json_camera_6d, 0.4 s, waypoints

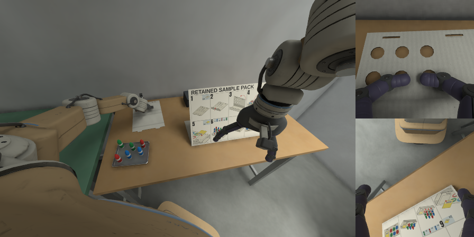R 187 85 350, 0 71 71, -90 -31 32, 126, tips 0 -74 146, 0 74 147. L -241 -68 868, -16 2 99, 97 -18 17, 12, tips 0 15 129, 0 -14 130. Base. Camera 571, 0 -70 -71
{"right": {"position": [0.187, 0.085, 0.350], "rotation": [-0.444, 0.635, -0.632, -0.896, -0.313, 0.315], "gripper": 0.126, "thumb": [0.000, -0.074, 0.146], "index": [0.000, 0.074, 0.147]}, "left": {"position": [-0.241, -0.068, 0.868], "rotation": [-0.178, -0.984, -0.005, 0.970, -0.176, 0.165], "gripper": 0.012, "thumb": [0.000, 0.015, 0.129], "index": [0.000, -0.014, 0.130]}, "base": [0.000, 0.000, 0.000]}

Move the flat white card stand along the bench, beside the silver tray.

{"right": {"position": [0.187, 0.085, 0.350], "rotation": [-0.444, 0.636, -0.631, -0.896, -0.313, 0.315], "gripper": 0.126, "thumb": [0.000, -0.074, 0.146], "index": [0.000, 0.074, 0.147]}, "left": {"position": [-0.240, -0.079, 0.857], "rotation": [-0.176, -0.984, -0.006, 0.971, -0.174, 0.166], "gripper": 0.000, "thumb": [0.000, 0.003, 0.123], "index": [0.000, 0.005, 0.118]}, "base": [0.000, 0.000, 0.000]}
